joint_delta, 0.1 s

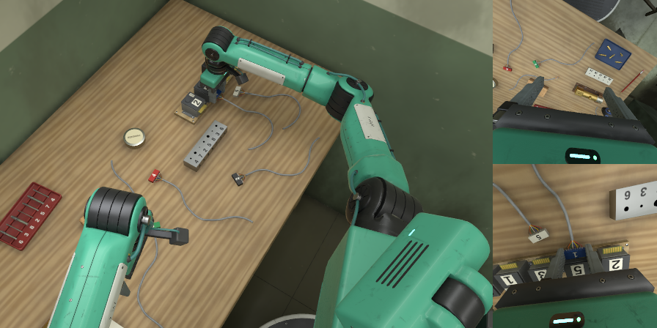R joints 27 66 -18 76 67 -95 10, 532 -672 44, 1 0 -100, 27 96 0, 37. L joints 105 13 -84 97 -75 97 -94, 500 -48 314, 0 0 -100, 0 100 0, 110. Torso joints 660. Base. Camera 276 192 1184, 8 -50 -86, -96 -26 6

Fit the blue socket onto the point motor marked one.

R492515490512517503510490 L501501501503501500502500 B500500500
